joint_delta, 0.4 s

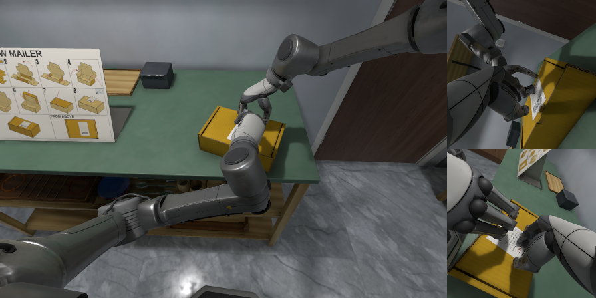R joints 104 37 -126 77 -23 37 125, 645 -31 95, -15 -16 -98, 26 94 -20, 32, tips 15 26 134, 25 75 136, 6 75 135, -11 75 131. L joints 33 13 -60 118 -34 -93 29, 578 11 116, 62 36 -70, -77 46 -45, 18, tips 16 -33 134, 25 -67 135, 6 -67 135, -12 -68 131. Torso joints 626. Base. Camera 131 9 561, 64 8 -76, 12 -99 0

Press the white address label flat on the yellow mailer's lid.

R497494496494500505501505t500500499i500500500m500509504r500500500 L490522550551590507475500t500500500i500500500m500501500r500500500 B500500500
